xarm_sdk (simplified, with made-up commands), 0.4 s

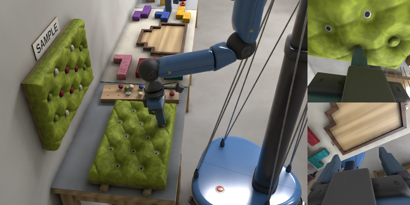R 503 -261 219, 0 0 -100, 0 -100 0, 94. L 297 388 59, -16 -4 -99, 26 -97 -1, 0. Base. Camera -65 1231 886, 33 -71 -63, -92 -40 -3
right.set_servo_cartesian([503.2, -261.3, 218.9, -179.8, -0.1, 0.0])
right.set_gripper_position(850)
left.set_servo_cartesian([296.8, 388.0, 59.1, -179.6, 9.6, 15.2])
left.set_gripper_position(0)
base.move(0.0, 0.0, 0.0)

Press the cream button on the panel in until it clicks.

right.set_servo_cartesian([505.9, -258.6, 218.8, -180.0, 0.0, 0.0])
left.set_servo_cartesian([300.6, 386.4, 71.5, -180.1, 9.6, 15.1])
left.set_gripper_position(262)
base.move(0.2, 0.0, 0.0)
